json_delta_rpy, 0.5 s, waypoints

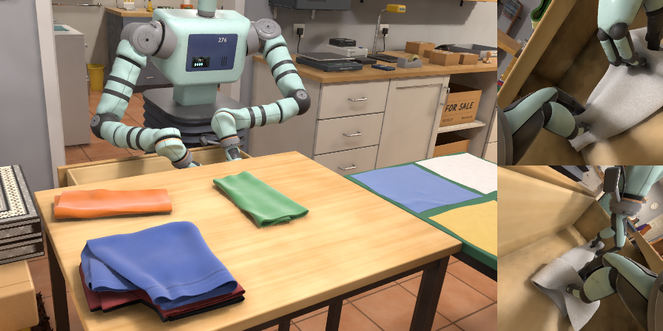R 393 -182 682, 0 0 -100, -1 100 0, 7, tips 19 31 104, 17 51 105, 3 49 104. L 393 -45 684, -9 9 -99, -100 0 9, 7, tips 8 -31 103, 18 -49 105, 4 -53 105. Base. Camera 1606 -762 1311, -78 50 -37, 51 86 6

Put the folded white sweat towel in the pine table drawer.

{"right": {"position": {"x": -0.5, "y": -5.0, "z": -1.1}, "grip": 0.05, "thumb": {"thumb_x": -5.4, "thumb_y": -1.1, "thumb_z": -0.3}, "index": {"index_x": 0.7, "index_y": 0.2, "index_z": -0.4}, "middle": {"middle_x": 0.0, "middle_y": 3.6, "middle_z": 1.3}}, "left": {"position": {"x": -0.2, "y": 0.2, "z": -1.2}, "grip": 0.07, "thumb": {"thumb_x": 4.7, "thumb_y": 2.2, "thumb_z": 0.2}, "index": {"index_x": -0.8, "index_y": -2.2, "index_z": -0.4}, "middle": {"middle_x": -1.1, "middle_y": 0.4, "middle_z": -0.4}}, "base": {"forward": 0.2, "left": 0.0, "turn_left": 0.0}}
